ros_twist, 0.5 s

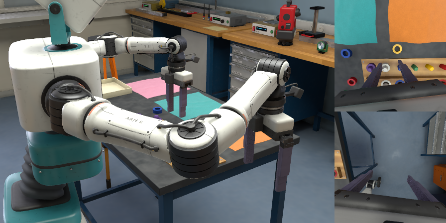R 485 -355 115, 0 0 -100, 0 -100 0, 128. L 485 226 54, -1 0 -100, 32 -95 -1, 59. Base. Camera -26 -1048 628, 32 86 -39, 93 -35 -2

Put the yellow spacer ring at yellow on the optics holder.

right_twist: {linear: {x: 0.000, y: 0.000, z: 0.000}, angular: {x: 0.00, y: 0.00, z: 0.00}}
right_gripper: {position: 0.128}
left_twist: {linear: {x: 0.099, y: -0.038, z: -0.028}, angular: {x: -0.01, y: -0.01, z: -0.07}}
left_gripper: {position: 0.062}
cmd_vel: {linear: {x: 0.000, y: 0.000}, angular: {z: 0.000}}
